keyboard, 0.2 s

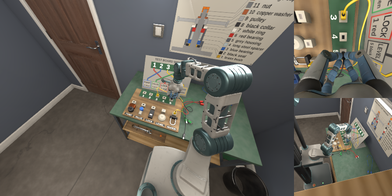R 205 609 498, 1 100 1, 90 -1 44, 13, tips 0 -15 158, 18 0 158, 0 16 158, -17 0 158. Base. Head 20 52. Camera 707, 0 79 61, 100 0 0

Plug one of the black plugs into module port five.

> f3 w1 x13 thumb 0 6 -5 index -11 0 -6 middle 0 -11 -7 ring 10 0 -7
